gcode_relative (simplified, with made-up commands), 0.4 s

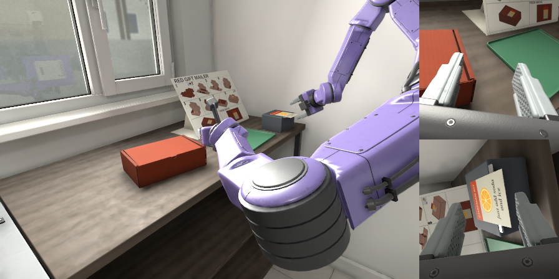R 526 -354 109, 75 -45 -49, -53 5 -85, 60. L 595 157 132, 78 -58 -25, -59 -80 0, 60. Base. Camera 102 712 382, 63 -70 -35, -75 -66 -4

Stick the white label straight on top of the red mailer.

T1 G91 G1 X9.3 Y-3.7 Z-13.9 A0.0 B0.0 C0.5 S45.1
